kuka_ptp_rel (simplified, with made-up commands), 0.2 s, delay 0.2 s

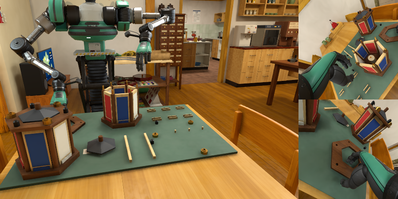R joints 32 46 -71 95 10 -48 69, 446 -171 31, 0 0 -100, 100 4 0, 60, tips 15 10 124, 24 85 125, 6 85 125, -10 41 66, -22 39 60. L joints 97 74 -111 119 62 -43 36, 462 242 277, 1 0 -100, -94 35 -1, 26, tips 15 -26 124, 24 -67 125, 6 -68 125, -10 -40 66, -21 -39 60. Torso joints 370. Base. Camera 1469 52 468, -92 21 -34, 23 97 0

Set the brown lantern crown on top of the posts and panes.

R: PTP_REL {A1 -0.24, A2 -0.51, A3 -0.03, A4 -1.06, A5 -0.39, A6 0.65, A7 0.09}
R: GRIP(59.8)
L: PTP_REL {A1 -0.01, A2 -0.05, A3 0.00, A4 -0.05, A5 0.02, A6 0.00, A7 0.00}
L: GRIP(26.5)
